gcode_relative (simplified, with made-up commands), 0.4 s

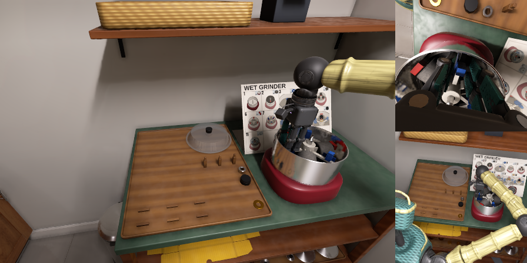R 690 -220 171, 0 -1 -100, 97 23 0, 28. Base. Head 8 34. Camera 138 11 566, 82 11 -56, 14 -99 0

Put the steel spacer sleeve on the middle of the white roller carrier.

G91 G1 X1.0 Y6.3 Z29.6 A0.0 B0.0 C-1.8 S40.1
